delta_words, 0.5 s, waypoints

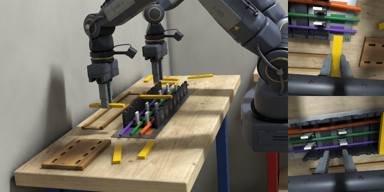R 22 333 1531, 0 100 0, -34 0 -94, 29. L -135 333 1246, -1 100 -3, -31 -3 -95, 17. Base. Camera 421, -2 25 97, 100 8 0

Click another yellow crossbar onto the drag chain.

R right 20 away 140 cw 3 L right 100 away 90 tipnear 4 tipleft 1 close 17 B500500500
